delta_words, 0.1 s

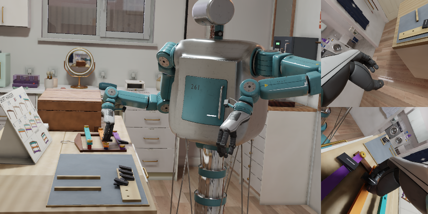R -236 482 2048, -21 97 -8, 22 -3 -97, 19, tips 14 29 124, 24 62 125, 6 62 124. L 238 358 1413, 0 100 -1, 59 1 81, 34, tips 15 -22 124, 23 -72 125, 7 -72 125. Base. Camera 530, 1 15 99, 100 -5 0

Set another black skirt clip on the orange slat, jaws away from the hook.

R left 1 down 23 away 7 tipaway 1 tipright 1 close 15t503521493i498490497m500492498 L left 2 up 1 away 1 tipaway 0 close 1t500500500i500500500m500500500 B500500500
